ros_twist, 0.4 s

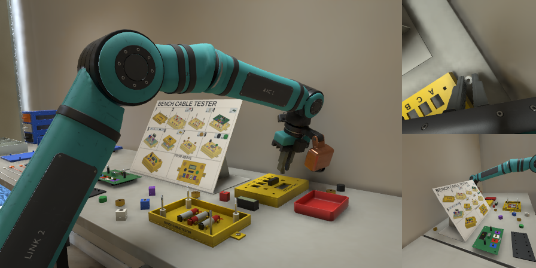R 932 75 48, 6 36 -93, 98 -18 0, 13. Camera 160 -493 281, 61 78 -13, 79 -62 -3

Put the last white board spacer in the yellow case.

twist: {linear: {x: -0.205, y: -0.073, z: 0.091}, angular: {x: 0.00, y: 0.00, z: 0.14}}
gripper: {position: 0.010}
